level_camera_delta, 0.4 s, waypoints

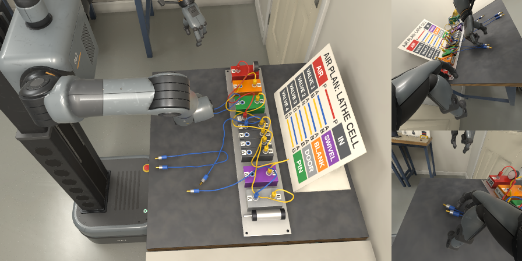R -85 1108 795, -46 89 9, 39 11 92, 39, tips 17 8 115, 27 84 117, 6 44 75, -13 40 66. L -53 1015 1089, 0 100 1, -59 -1 80, 39, tips 17 -8 116, 27 -85 117, 6 -44 75, -13 -40 66. Base. Camera 1137, -4 84 54, 100 5 0

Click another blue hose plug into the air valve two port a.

R505515498500495500501t500500500i500500500m500500500r500500499 L500500500500500500501t500501500i500500500m500500500r500500499 B500500500
